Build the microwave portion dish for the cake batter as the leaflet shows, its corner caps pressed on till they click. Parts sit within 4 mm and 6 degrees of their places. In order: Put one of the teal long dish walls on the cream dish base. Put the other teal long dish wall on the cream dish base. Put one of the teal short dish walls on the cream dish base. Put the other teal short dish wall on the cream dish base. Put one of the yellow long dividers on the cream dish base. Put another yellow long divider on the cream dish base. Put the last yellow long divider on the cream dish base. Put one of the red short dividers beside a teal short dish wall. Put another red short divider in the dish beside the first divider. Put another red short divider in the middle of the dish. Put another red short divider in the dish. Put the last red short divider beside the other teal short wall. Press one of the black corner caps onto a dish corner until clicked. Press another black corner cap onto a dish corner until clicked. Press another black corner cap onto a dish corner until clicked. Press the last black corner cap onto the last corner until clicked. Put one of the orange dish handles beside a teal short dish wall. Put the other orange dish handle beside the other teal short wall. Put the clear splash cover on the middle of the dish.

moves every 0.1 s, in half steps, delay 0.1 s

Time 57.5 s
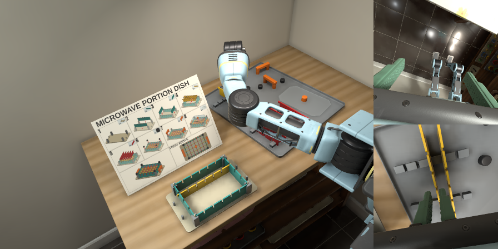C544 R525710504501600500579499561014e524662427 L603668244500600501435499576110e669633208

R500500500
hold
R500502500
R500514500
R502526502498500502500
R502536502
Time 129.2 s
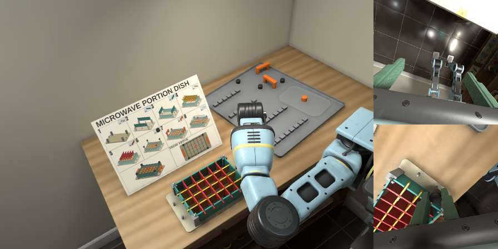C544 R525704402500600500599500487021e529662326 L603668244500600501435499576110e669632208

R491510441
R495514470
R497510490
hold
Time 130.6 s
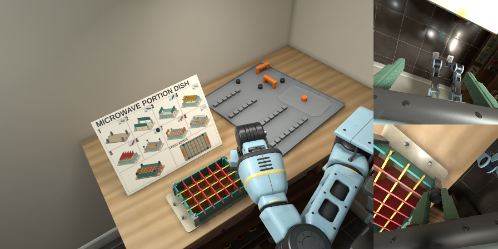C544 R523709388501600500599499487021e541669314 L603668244500600501435499576110e669632208

R500514500
R500512500
R500512500
R500512500
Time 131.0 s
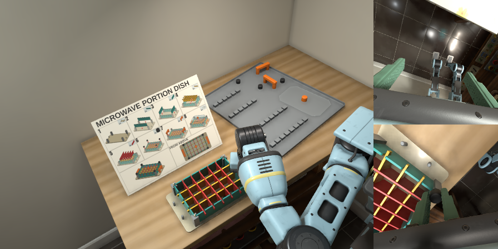C544 R523712388501600500599499487021e541671314 L603668244500600501435499576110e669632208

R500514500
hold
hold
R500504500
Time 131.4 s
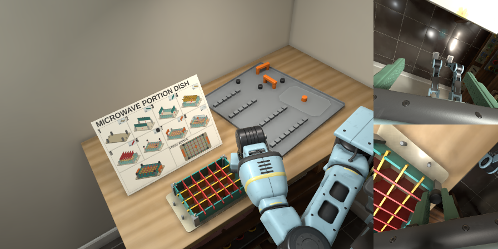C544 R523712388500600500599500487021e541671314 L603668244499600501435499576110e669632208

R500498500
R500496500
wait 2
R500500500
hold
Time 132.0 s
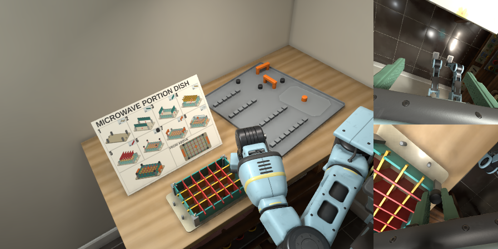C544 R523712388500600500599500487021e541671314 L603668244500600501435499576110e669632208

hold
hold
R500500500500500500511
hold
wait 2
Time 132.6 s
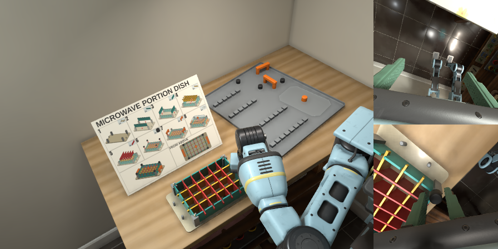C544 R523712388501600500599499487032e541671314 L603668244500600501435499576110e669632208

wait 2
R500482500
R500466500
R500460500
R500464500
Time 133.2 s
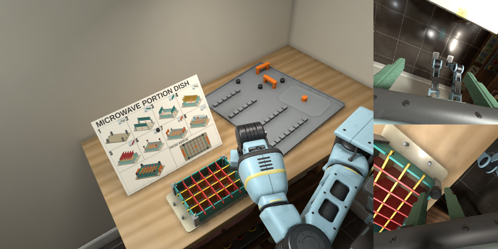C544 R523708388500600500599500487032e541669314 L603668244500600501435499576110e669632208

R500478500
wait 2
R500500500
hold
B496495496
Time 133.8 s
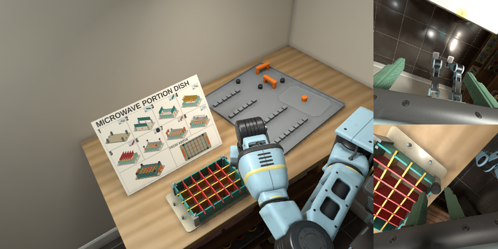C544 R523704388501600500599499487032e540665315 L603668244500600501435499576110e669632208

B488486488
B482479482
B479476480
B481479482
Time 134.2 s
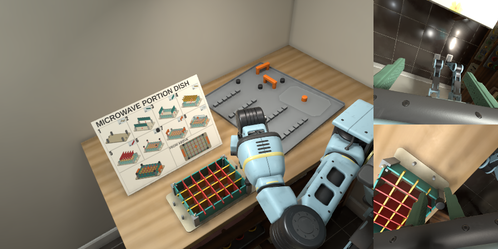C544 R525704401501600500599499483032e539665325 L599668254500600501438499579110e665633214

B488486488
hold
hold
hold
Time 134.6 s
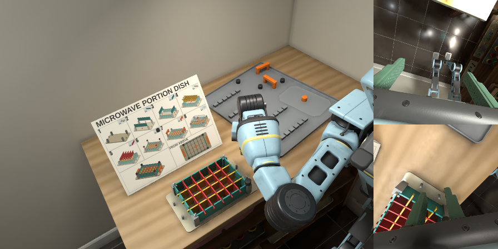C544 R527704412500600500598499480032e539665338 L597668263500600500441499580110e660632222

hold
hold
R500500502
hold
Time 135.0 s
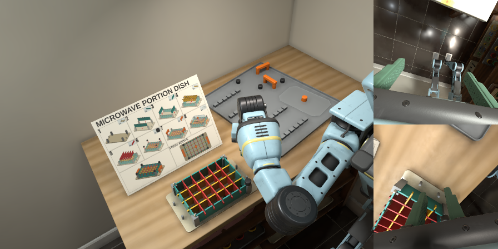C544 R527704411501600500598499480032e539665337 L597668262500600501441499580110e660632222

hold
hold
R503500514
R509500531
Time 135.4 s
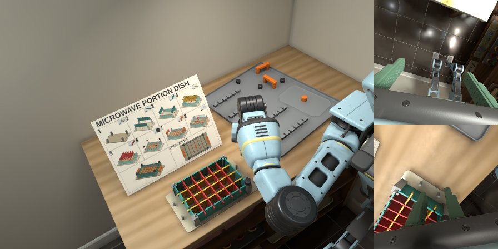C544 R527704411501600500598499480032e539665337 L597668262500600501441499580110e660632222

R517500561
R523502588
R529502612500498500500
R533500626
